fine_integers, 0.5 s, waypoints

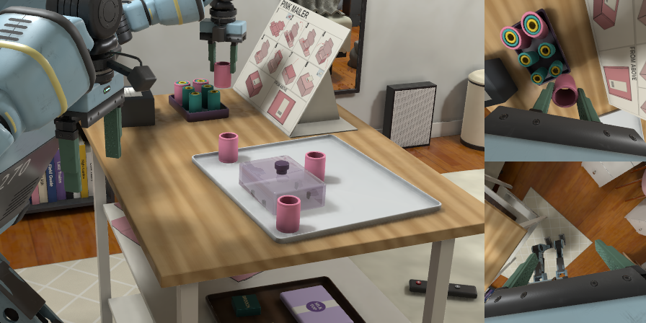R 360 -239 289, 0 0 -100, 0 -100 0, 110. L 225 772 140, 1 -1 -100, 100 2 1, 43. Base. Camera 805 -1110 698, -25 89 -38, 96 28 2
35969,-23903,28901,-31407,-4,-48,11000,22521,77241,13975,21876,22383,-2,4253,0,0,0

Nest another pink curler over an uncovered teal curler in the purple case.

35993,-23949,28817,-31411,-2,-34,11000,16505,82453,13473,21907,22428,16,4063,4,-8,0
